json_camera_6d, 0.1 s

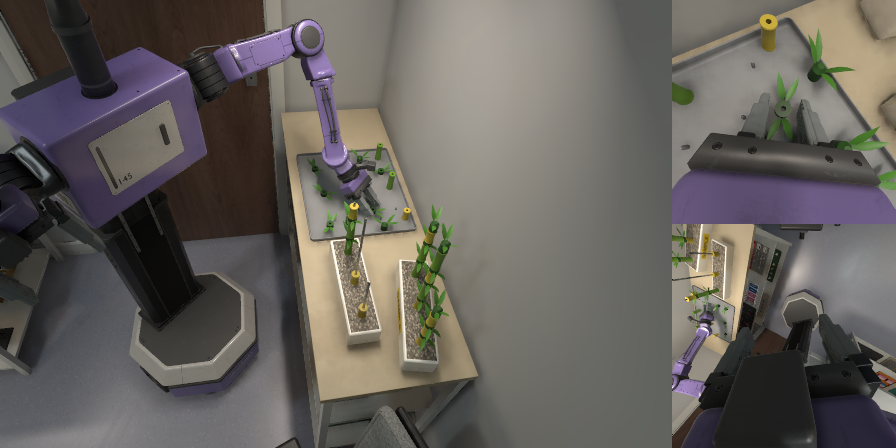R -369 58 555, 21 51 83, -71 67 -23, 94. L 117 -52 1334, 56 75 35, -52 64 -57, 40. Base. Camera 1014, 6 -63 -77
{"right": {"position": [-0.369, 0.058, 0.555], "rotation": [0.675, 0.541, -0.501, -0.708, 0.666, -0.235], "gripper": 0.094}, "left": {"position": [0.117, -0.052, 1.334], "rotation": [0.648, -0.139, -0.749, -0.515, 0.644, -0.565], "gripper": 0.040}, "base": [0.000, 0.000, 0.000]}

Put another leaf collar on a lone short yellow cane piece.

{"right": {"position": [-0.370, 0.058, 0.555], "rotation": [0.675, 0.541, -0.501, -0.708, 0.666, -0.234], "gripper": 0.094}, "left": {"position": [0.118, -0.052, 1.333], "rotation": [0.648, -0.138, -0.749, -0.516, 0.644, -0.565], "gripper": 0.017}, "base": [0.000, 0.000, 0.000]}
